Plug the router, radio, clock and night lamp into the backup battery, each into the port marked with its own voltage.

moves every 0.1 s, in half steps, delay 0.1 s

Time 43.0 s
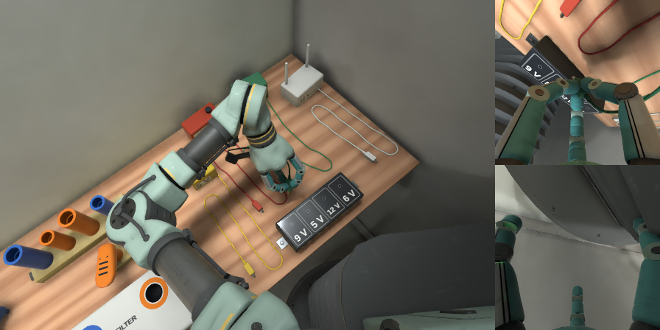C565 R622789235499599512460489591142t500418647i571541647m429541647e632671193 L506665309529591469464540584007t500514645i505497644m487492646e443622278

L498478444540556470500m511510493
L498480444540556470500t499491495
L498484441540556470500
L498488441540556470500t499491496m510511493
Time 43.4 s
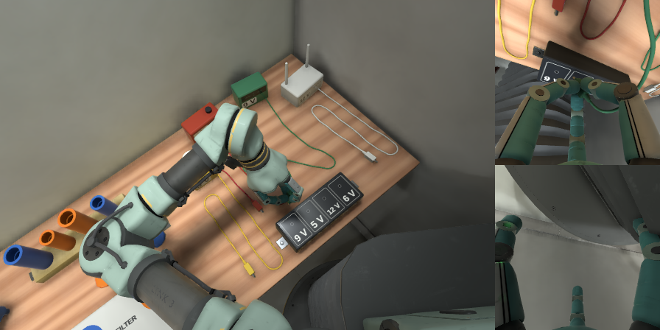C565 R622789235499599512460489591142t500418647i571541647m429541647e632671193 L506662300537591480501521598006t500513645i505498644m487492645e435620266

L498496444541556469500
L499502448541556469500
L500510460540556470500t499490495i497503498
L498516471538556471500
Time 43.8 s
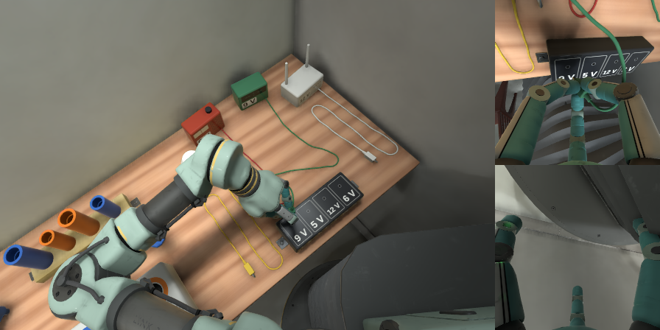C565 R622789235499599512460489591142t500418647i571541647m429541647e632671193 L505661291548587488535494593006t500514645i504498644m487492645e428618252

L498516484532546476500t500491496i491505494m512507494
L500512493524532482500t500493497i493504496m510506495
L502506496513518490500t500494498i495503497m508505496
Li496502498
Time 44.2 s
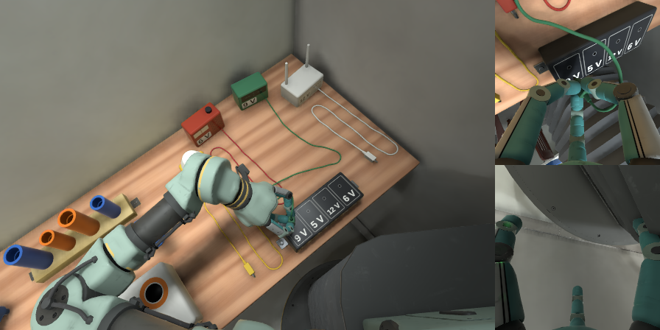C565 R622789235499599512460489591142t500418647i571541647m429541647e632671193 L505664289557581489555472579006t500514646i504498644m487492646e425616244

L502500499502502499500
L502498499
hold
hold
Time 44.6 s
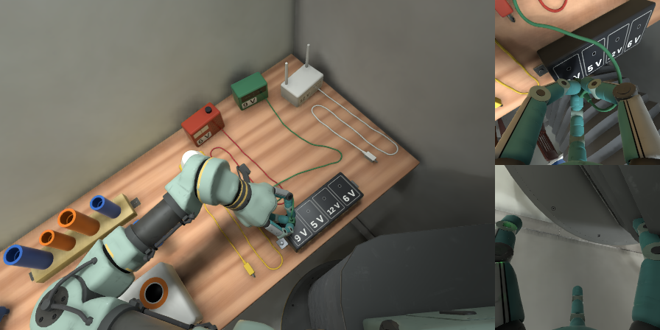C565 R622789235499599512460489591142t500418647i571541647m429541647e632671193 L505665289558581489556470577006t500514646i504498644m487491646e425616243

L503498500501500504500
L502500503500500507500
L504502505499500508500
L502506506499500508500
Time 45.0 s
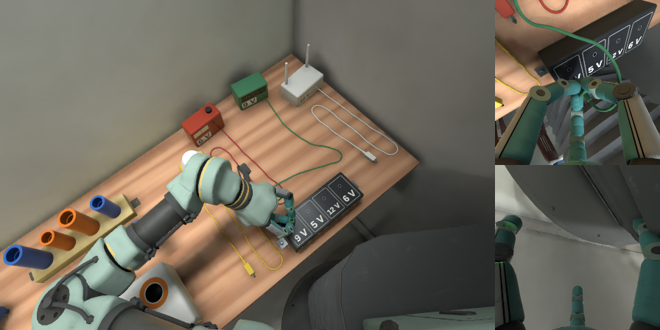C565 R622789235499599512460489591142t500418647i571541647m429541647e632671193 L505665289556582489557471577006t500514646i504498644m487491646e425617244

L502510503
L501512502
L502512499501500502500
L502512499
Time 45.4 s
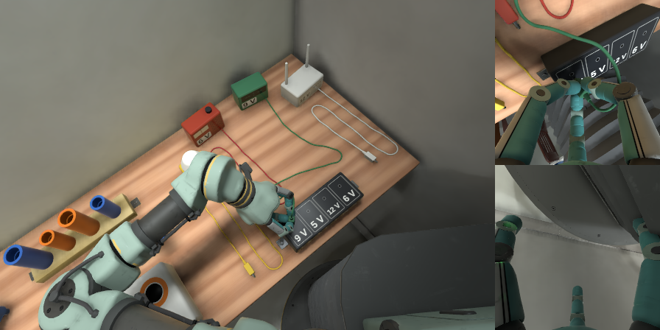C565 R622789235499599512460489591142t500418647i571541647m429541647e632671193 L505667290554584489558473577006t500514646i504498644m487491646e426618246

L502514499
L502514499
L502512499
L503512498
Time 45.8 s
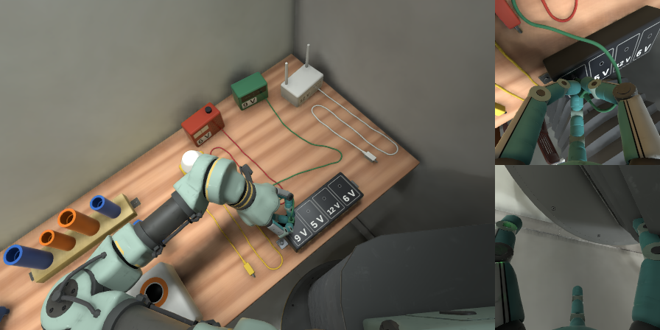C565 R622789235499599512460489591142t500418647i571541647m429541647e632671193 L505669290553584489558473577006t500514646i503498644m487491646e426619245

L503514498t500492496i494503496m510507495
L505516496t500491496i493504496
Lt500490495i492504495m512508493
hold
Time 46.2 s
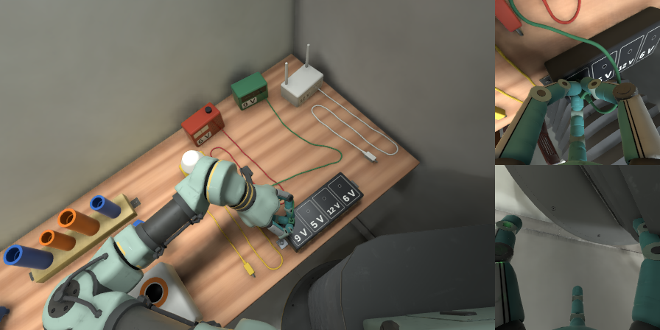C565 R622789235499599512460489591142t500418647i571541647m429541647e632671193 L505671290553584489558473577005t500513646i502499643m487492646e426620245

hold
L504502499
L504498499
L504494499
L503492498
hold
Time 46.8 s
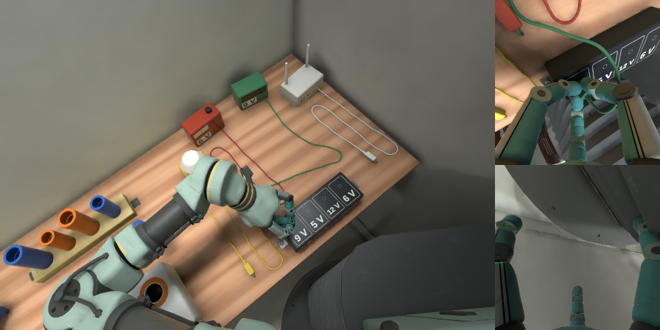C565 R622789235499599512460489591142t500418647i571541647m429541647e632671193 L505671290553584489558473577004t500513646i502499643m487492645e426620245

Lt500494497i497502498m508506496
Lt500493497i495503497m510507495
Lt500492496i494504496m511508494
Lt500491495i493504495m513509493
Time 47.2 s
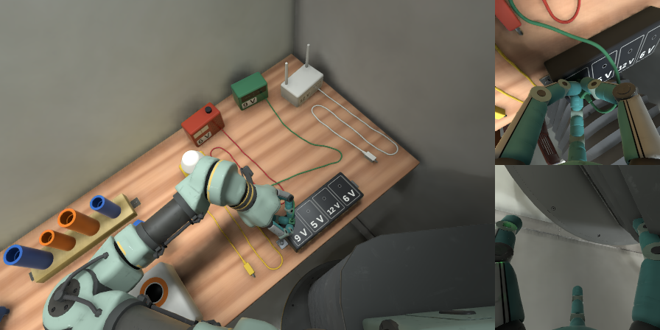C565 R622789235499599512460489591142t500418647i571541647m429541647e632671193 L505671290553584489558473577005t500513646i502498643m487491646e426620245

hold
L503494500501500504500t500495497i498501498m508506495
L504494499502500509500t500502500i508495502m500502499
L504492499503500518500t500507501i515491504m495499501
L504492499504500522500t500508501i516491504m494498501
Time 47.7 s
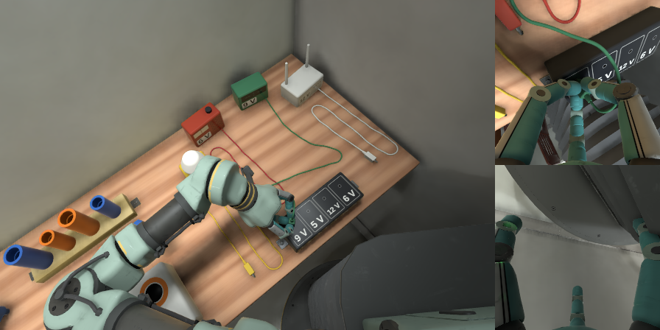C565 R622789235499599512460489591142t500418647i571541647m429541647e632671193 L505671290551585489558474577006t500514646i503498643m487491646e426620246

L504494499504500522500t500507501i511494502m494498501
L503494498504500519500t500503500m497499500
L500492497i501499500m499500500
L499486498t500499500
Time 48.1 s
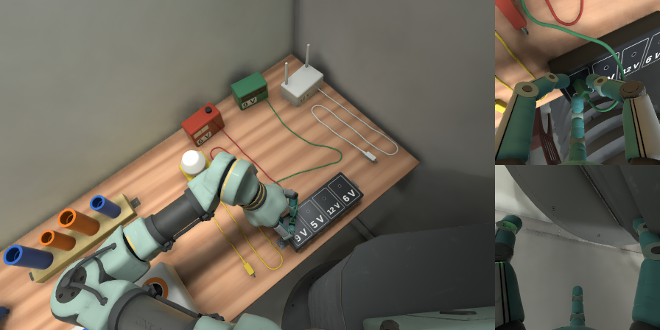C565 R622789235499599512460489591142t500418647i571541647m429541647e632671193 L505670290542590491561479577026t500522647i518490647m482489647e428620251

L496478501
L491468502498498501500
L488458504495492504500
L483452508490480507500
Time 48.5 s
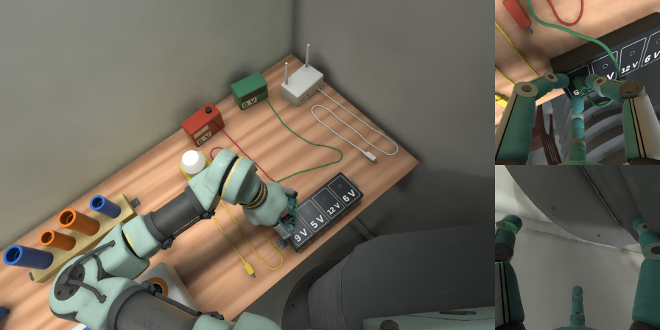C565 R622789235499599512460489591142t500418647i571541647m429541647e632671193 L504667290539592492561481576026t500521647i518489647m481489647e427618251

L480448513482462513500
L476450518474446519500
L472454523470436523500
L470460530468432524500
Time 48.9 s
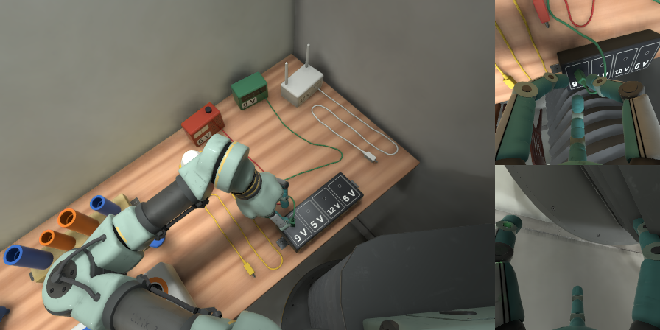C565 R622789235499599512460489591142t500418647i571541647m429541647e632671193 L501659292534594491547492588026t500521647i518489647m481489647e427615254

L467470535468432524500
L466480538468432524500
L466492541468432524500
L467502543468430527500
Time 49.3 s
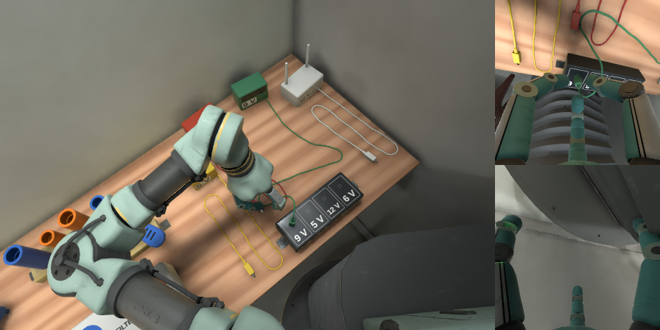C565 R622789235499599512460489591142t500418647i571541647m429541647e632671193 L495654298526595485508514599026t500521647i518489647m481489647e429612261

L470512543468430527500
L471520542469432526500
L472528539468432524500
L474534535468432524500
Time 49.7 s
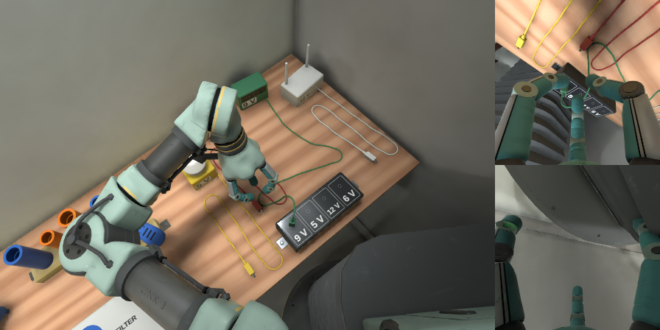C565 R622789235499599512460489591142t500418647i571541647m429541647e632671193 L489656306519595475464530588026t500521647i518489647m481489647e433612268

L479540531469430526500
L482546526469432526500
L487548520469432526500
L491548512468432524500
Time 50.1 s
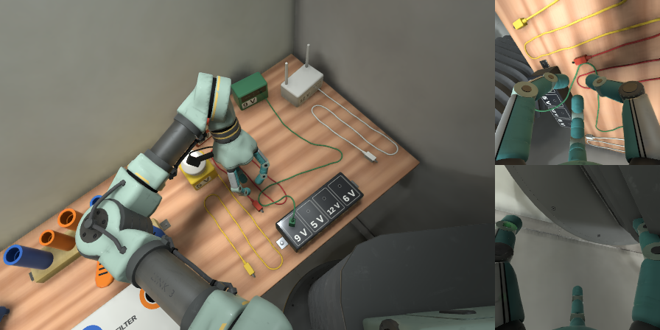C565 R622789235499599512460489591142t500418647i571541647m429541647e632671193 L484663311518592465428537559026t500521647i518489647m481489647e436615273

L496542505468432524500
L498534501471434524500
L502524499476446521500
L502516496482460516500
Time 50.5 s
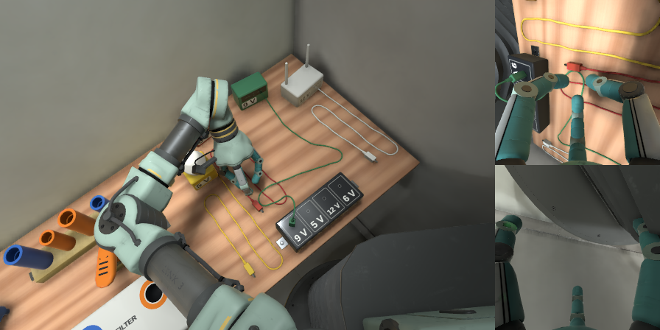C565 R622789235499599512460489591142t500418647i571541647m429541647e632671193 L483671313522587456407532518026t500521647i518489647m481489647e440620276

hold
hold
L503498498500498500500
hold
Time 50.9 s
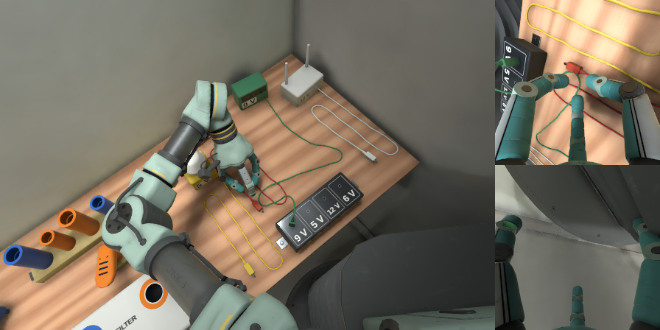C565 R622789235499599512460489591142t500418647i571541647m429541647e632671193 L483673312524585453404526499026t500521647i518489647m481489647e441622276

hold
L500504497
L499514496500500500500
L497528490497500500500
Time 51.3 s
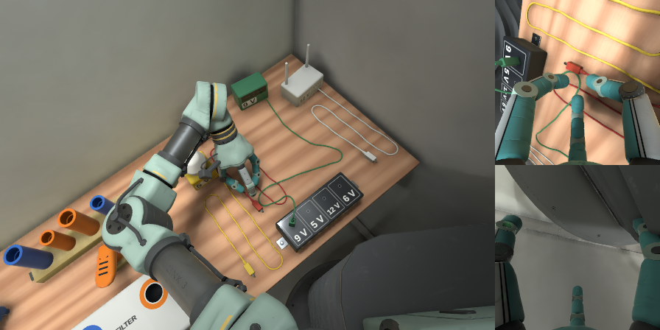C565 R622789235499599512460489591142t500418647i571541647m429541647e632671193 L483674312524585453404527498026t500521647i518489647m481489647e441622276

L496536485
L495538484496498498500
L497534482
L500522483496498498500
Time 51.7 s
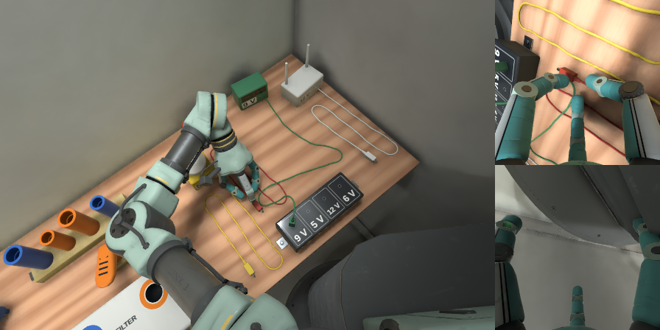C565 R622789235499599512460489591142t500418647i571541647m429541647e632671193 L482680310525584451404527497026t500521647i518489647m481489647e442625274

L505514484496500498500
L511506484492500496500
L515504484491500494500
L518502481487500492500
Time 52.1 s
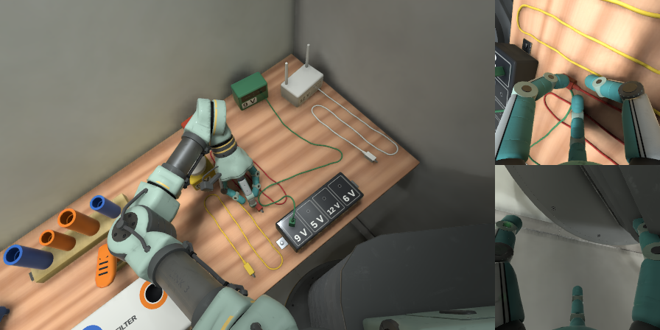C565 R622789235499599512460489591142t500418647i571541647m429541647e632671193 L483682308527582449404529496025t500520646i518489647m482490647e442627273

L518502481487500492500t500502501
L517502482488500494500t500503501
L514504485489500496500
L512506489492500496500
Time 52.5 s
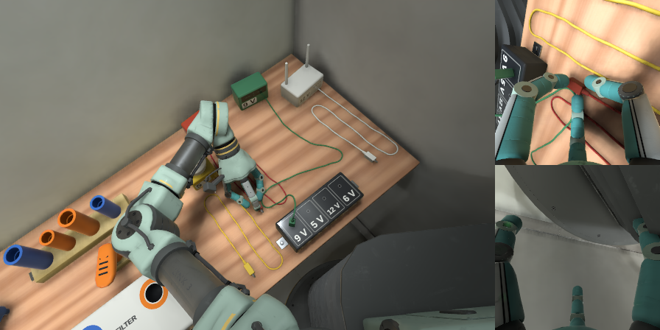C565 R622789235499599512460489591142t500418647i571541647m429541647e632671193 L485682305530577443406532494025t500519646i518489647m482490646e443628274

L510506490t500504501
Lt500499501i496502500m503502500
L507506492499502498500t500498501i496503500
Li496503500m503502500
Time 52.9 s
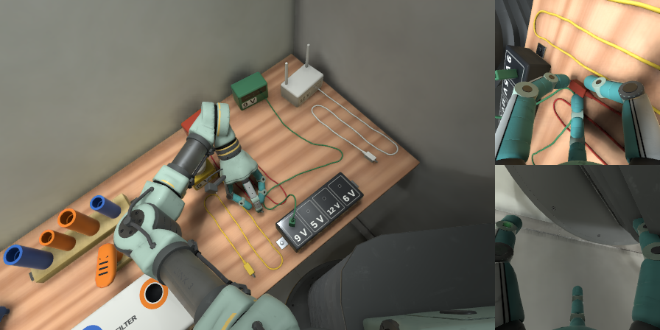C565 R622789235499599512460489591142t500418647i571541647m429541647e632671193 L486683304531575441406533493023t500519645i518489647m483490646e443628274

Lt500498502i495503500m503502501
Lt500503502i495503500m499500501
Lt500504501i495503500m498500500
Li495503500
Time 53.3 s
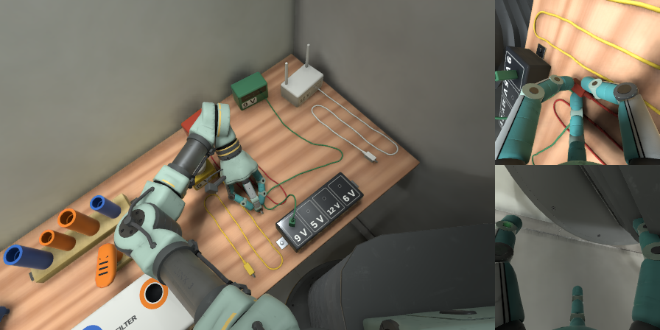C565 R622789235499599512460489591142t500418647i571541647m429541647e632671193 L486683304531574441406534493014t500514646i512493647m486490647e443628274

Li495503500
Lt500499501i496502498m503503499
Lt500496499i492504495m508505497
hold
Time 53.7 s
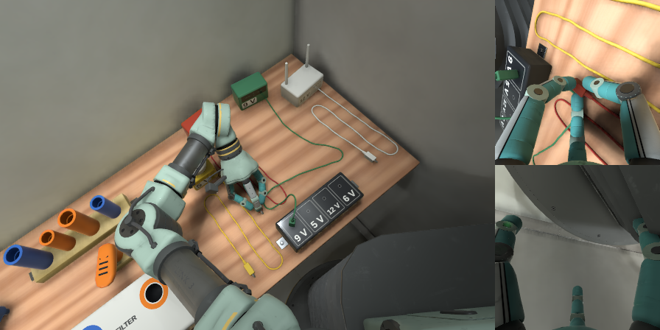C565 R622789235499599512460489591142t500418647i571541647m429541647e632671193 L487683304531574440406534493013t500516646i510495647m485491646e444628274

Lt500496498
hold
Li491504495m507505496
Lt500495498i490505495m508505496
Lt500494498i489506494m509506495
L502502499t500493497i488506493m510507495
L502496499t500493497i487507492m511507494
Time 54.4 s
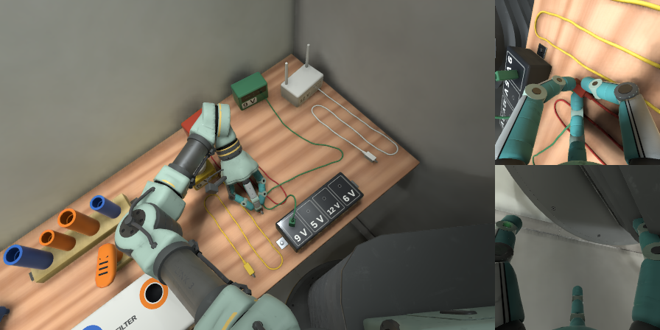C565 R622789235499599512460489591142t500418647i571541647m429541647e632671193 L487683304531574440406534493011t500514645i510495647m487492646e444629274

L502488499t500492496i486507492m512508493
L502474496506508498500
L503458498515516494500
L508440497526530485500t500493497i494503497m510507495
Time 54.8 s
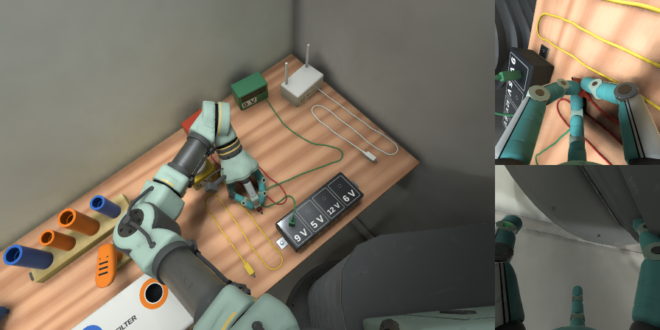C565 R622789235499599512460489591142t500418647i571541647m429541647e632671193 L487681304530575441406535495005t500514645i503498643m488492646e443628274

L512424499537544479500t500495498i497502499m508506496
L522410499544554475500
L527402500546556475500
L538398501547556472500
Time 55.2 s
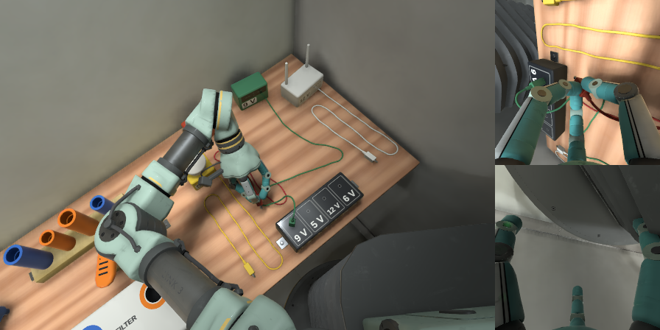C565 R622789235499599512460489591142t500418647i571541647m429541647e632671193 L489668304526583451414543528004t500514646i502499643m489491646e439622273

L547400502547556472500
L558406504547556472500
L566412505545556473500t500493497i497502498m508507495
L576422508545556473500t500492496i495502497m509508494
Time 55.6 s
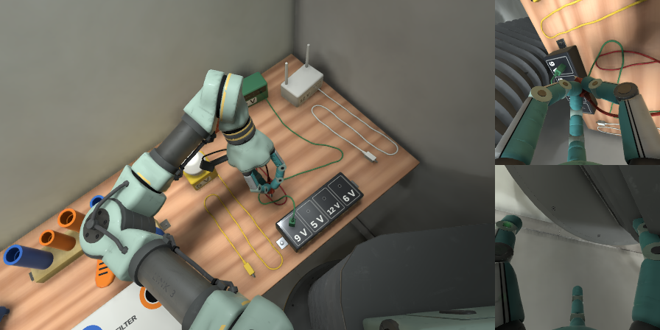C565 R622789235499599512460489591142t500418647i571541647m429541647e632671193 L497652305526591467437542565004t500514646i502499643m489491646e437615273

L584434509547556472500t500491495i494503495m511509493
L594450509547556472500
L598466511547556472500i495503496
L601490511547556472500t500492496
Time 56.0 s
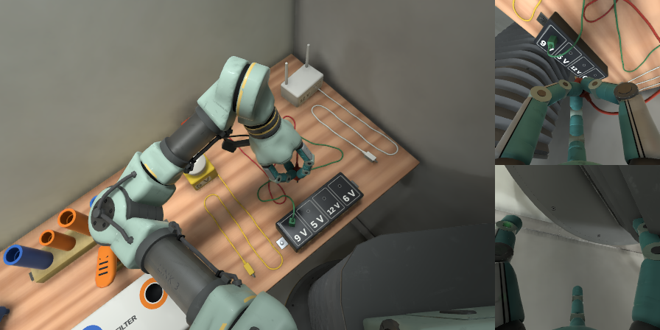C565 R622789235499599512460489591142t500418647i571541647m429541647e632671193 L511642308533593483470528591004t500514645i501499642m489491646e440613278

L600516512547556472500e540550523
L590542510547556472500e534568505
L576564508547556472500
L555578506547556472500t500493497i496502498m509509494
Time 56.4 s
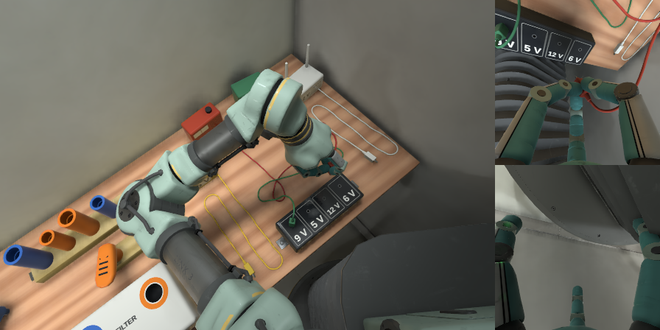C565 R622789236499599512460489591142t500418647i571541647m429541647e632671193 L527644310542590494501506600004t500514645i501499642m489491646e447620283

L538582504545554473500t500494498i498501499m508508495
L521576502537544479500t500493497i496502498m509509494
L512566499528532484500t500493497i497501499m508508495
L506548498t500494497i499500499m506507496
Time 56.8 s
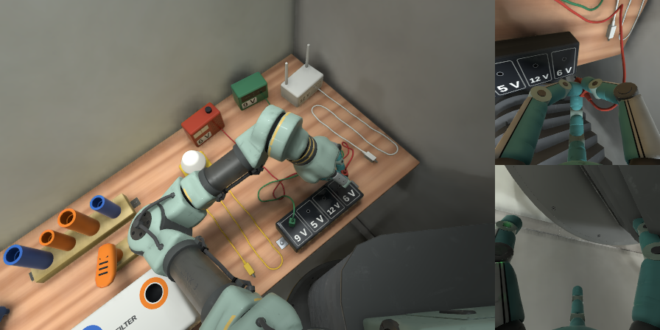C565 R622789235499599512460489591142t500418647i571541647m429541647e632671193 L535659311556583501534476591004t500514646i501499642m489492646e447632276

L502532499
hold
Li498501499
L502498499
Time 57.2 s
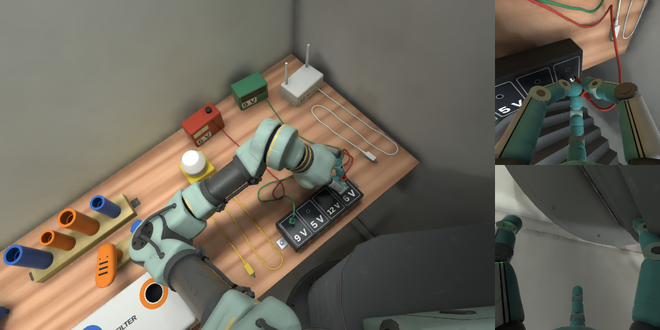C565 R622789235499599512460489591142t500418647i571541647m429541647e632671193 L535664311559581502537471588004t500514646i502499642m489491646e446636271

hold
hold
L500498497502500506500
L499500498501500512500
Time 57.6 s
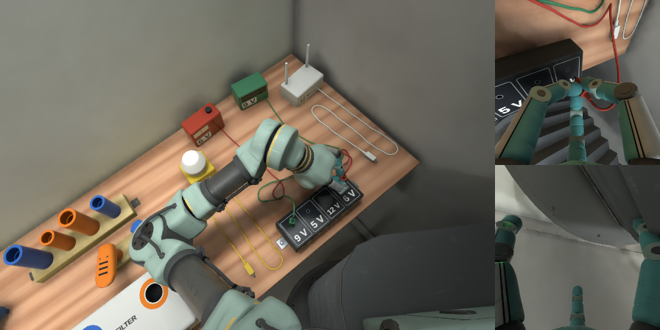C565 R622789235499599512460489591142t500418647i571541647m429541647e632671193 L535664311558581502537471588004t500514646i502499642m489492646e446636271

L499502498502500516500
L502506499500500517500
L502508499
L503512498
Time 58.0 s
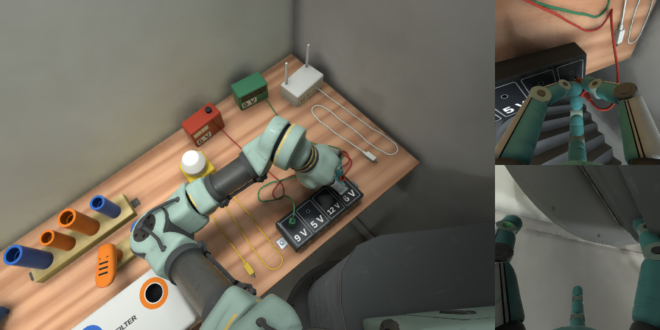C565 R622789235499599512460489591142t500418647i571541647m429541647e632671193 L535666311551586503540474588004t500514646i502499642m489492646e447635274

L500512497
L500512497
L500512497
L502514499
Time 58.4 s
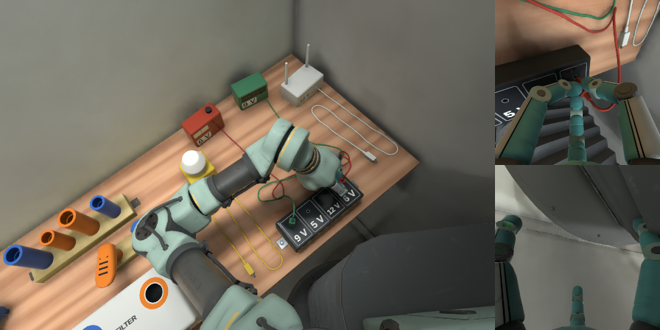C565 R622789235499599512460489591142t500418647i571541647m429541647e632671193 L535668311550587503540474588004t500514646i502499642m489492646e448635275

L502514499
L502514499
L503514498m507508495
L504514499t500493496i497502498m509509494
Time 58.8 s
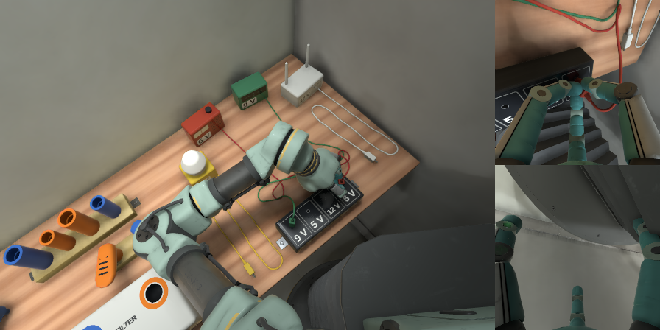C565 R622789235499599512460489591142t500418647i571541647m429541647e632671193 L535670311550586503540474588004t500514646i501499642m488492646e448636274

L504510499t500491496i496502498m510509494
Li496502498
Lt500491496m511509493
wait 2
L503502498
